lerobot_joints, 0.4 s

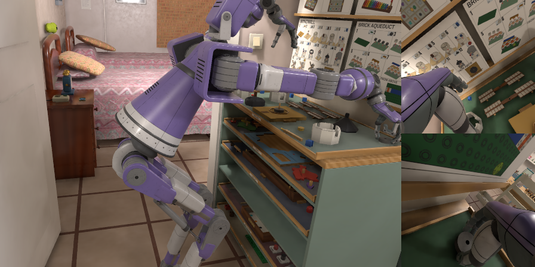R joints 120 16 -88 39 49 -84 87, 734 -246 827, 0 0 -100, 49 -87 0, 38, tips 15 19 125, 24 72 126, 6 73 126, -10 40 66. L joints 143 55 -69 99 81 -98 41, 544 250 1114, 0 0 -100, -100 0 0, 96, tips 15 12 123, 21 -106 124, 4 -106 125, -13 -107 122. Torso joints 299. Base. Camera -306 -1131 1235, 30 89 -35, 95 -30 5
{"right_j1.pos": 119.7, "right_j2.pos": 15.8, "right_j3.pos": -88.1, "right_j4.pos": 39.5, "right_j5.pos": 49.4, "right_j6.pos": -84.1, "right_j7.pos": 87.3, "right_grip.pos": 40, "right_thumb_x.pos": 15.3, "right_thumb_y.pos": 19.5, "right_thumb_z.pos": 124.7, "right_index_x.pos": 23.9, "right_index_y.pos": 72.5, "right_index_z.pos": 125.5, "right_middle_x.pos": 6.1, "right_middle_y.pos": 72.7, "right_middle_z.pos": 125.5, "right_ring_x.pos": -9.9, "right_ring_y.pos": 40.3, "right_ring_z.pos": 66.1, "left_j1.pos": 143.4, "left_j2.pos": 55.0, "left_j3.pos": -68.5, "left_j4.pos": 99.1, "left_j5.pos": 80.8, "left_j6.pos": -97.9, "left_j7.pos": 41.5, "left_grip.pos": 100, "left_thumb_x.pos": 15.1, "left_thumb_y.pos": 12.0, "left_thumb_z.pos": 123.1, "left_index_x.pos": 21.1, "left_index_y.pos": -105.7, "left_index_z.pos": 124.2, "left_middle_x.pos": 4.0, "left_middle_y.pos": -106.2, "left_middle_z.pos": 125.3, "left_ring_x.pos": -12.5, "left_ring_y.pos": -106.9, "left_ring_z.pos": 121.5, "t1.pos": 299.2, "forward.pos": 0.0, "left.pos": 0.0, "turn_left.pos": 0.0}

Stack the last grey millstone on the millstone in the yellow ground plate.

{"right_j1.pos": 119.7, "right_j2.pos": 15.8, "right_j3.pos": -88.2, "right_j4.pos": 39.5, "right_j5.pos": 49.4, "right_j6.pos": -84.1, "right_j7.pos": 87.3, "right_grip.pos": 22, "right_thumb_x.pos": 15.3, "right_thumb_y.pos": 31.1, "right_thumb_z.pos": 122.8, "right_index_x.pos": 23.1, "right_index_y.pos": 67.6, "right_index_z.pos": 124.8, "right_middle_x.pos": 6.1, "right_middle_y.pos": 67.7, "right_middle_z.pos": 124.7, "right_ring_x.pos": -9.9, "right_ring_y.pos": 40.3, "right_ring_z.pos": 64.1, "left_j1.pos": 143.4, "left_j2.pos": 55.1, "left_j3.pos": -68.5, "left_j4.pos": 99.1, "left_j5.pos": 80.8, "left_j6.pos": -97.9, "left_j7.pos": 41.5, "left_grip.pos": 100, "left_thumb_x.pos": 15.1, "left_thumb_y.pos": 12.0, "left_thumb_z.pos": 123.1, "left_index_x.pos": 21.1, "left_index_y.pos": -105.7, "left_index_z.pos": 124.2, "left_middle_x.pos": 4.0, "left_middle_y.pos": -106.2, "left_middle_z.pos": 125.3, "left_ring_x.pos": -12.5, "left_ring_y.pos": -106.9, "left_ring_z.pos": 121.5, "t1.pos": 299.2, "forward.pos": -0.1, "left.pos": 0.0, "turn_left.pos": 0.0}
